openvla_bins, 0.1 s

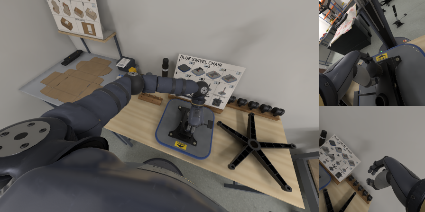R 523 -78 285, 1 23 97, 2 -97 23, 17, tips 15 31 124, 23 62 125, 6 63 125, -10 40 66, -21 39 60. L 168 111 608, 1 55 84, 12 -83 54, 45, tips 16 -16 124, 25 -76 125, 6 -76 125, -10 -43 56, -22 -41 51. Base. Head 21 57. Camera 728, 0 -55 -84

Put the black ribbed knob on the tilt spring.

128 128 128 128 128 128 45 128 128 128 128 128 128 128 128 128 128 128 128 128 128 128 128 128 128 128 128 128 135 128 130 128 128 126 128 128 126 128 128 128 128 128 128 128 128 128 128 128 128
